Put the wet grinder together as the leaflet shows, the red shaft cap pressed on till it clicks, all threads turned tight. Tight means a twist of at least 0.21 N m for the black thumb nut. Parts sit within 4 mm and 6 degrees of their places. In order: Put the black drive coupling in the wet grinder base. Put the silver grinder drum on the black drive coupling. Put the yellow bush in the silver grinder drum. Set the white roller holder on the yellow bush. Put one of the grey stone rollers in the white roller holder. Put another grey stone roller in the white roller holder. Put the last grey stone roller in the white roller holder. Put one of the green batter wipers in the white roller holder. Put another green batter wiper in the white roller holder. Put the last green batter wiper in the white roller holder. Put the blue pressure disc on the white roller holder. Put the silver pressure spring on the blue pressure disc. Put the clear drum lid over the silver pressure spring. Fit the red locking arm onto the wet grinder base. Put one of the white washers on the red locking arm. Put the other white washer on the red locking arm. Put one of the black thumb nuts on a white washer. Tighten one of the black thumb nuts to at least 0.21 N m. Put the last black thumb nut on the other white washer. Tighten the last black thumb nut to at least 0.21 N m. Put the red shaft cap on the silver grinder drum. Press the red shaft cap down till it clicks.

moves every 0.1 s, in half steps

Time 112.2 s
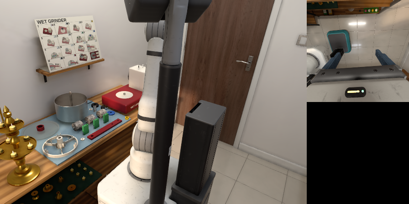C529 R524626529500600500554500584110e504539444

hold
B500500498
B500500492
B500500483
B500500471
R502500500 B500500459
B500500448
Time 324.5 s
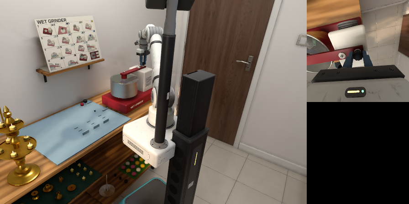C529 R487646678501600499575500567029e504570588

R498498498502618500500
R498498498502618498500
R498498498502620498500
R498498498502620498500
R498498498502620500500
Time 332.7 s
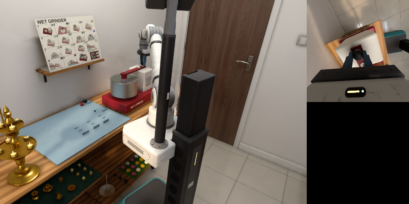C529 R487647677501600500552499414029e504570588

R498500498502620500500
R498500498502620500500
R498500498502620500500
R498500498502620500500
R498500498502620500500
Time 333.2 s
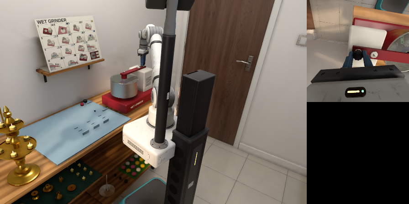C529 R487647677501600499453500412029e504570588

R498500500502620500500
R498500500502612500500
R498500500502574498500
R498500500502532498500
hold
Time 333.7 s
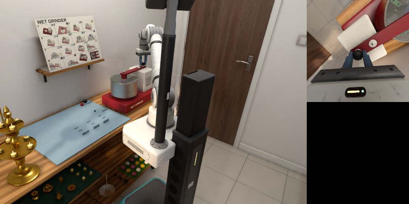C529 R487647677501600499409501458029e504570588

hold
R498500500500498500510
R498500500500498500507
hold
hold
R500500498500492500500
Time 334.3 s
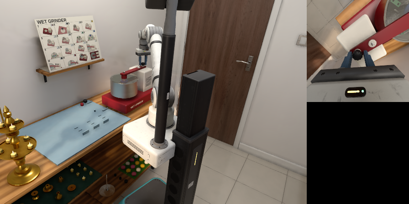C529 R487647677501600499410501457036e504570588

R500500498500454500500
R500498500500412500500
R500498500500388500500
R502500500500384500500
R500500500500382500500
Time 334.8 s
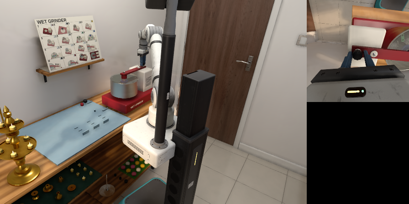C529 R487647677501600500467500405036e504569588

R500500500498382500500
R500500500498382500500
R500500500500382500500
R500498500500380500500
R500498498500380500500
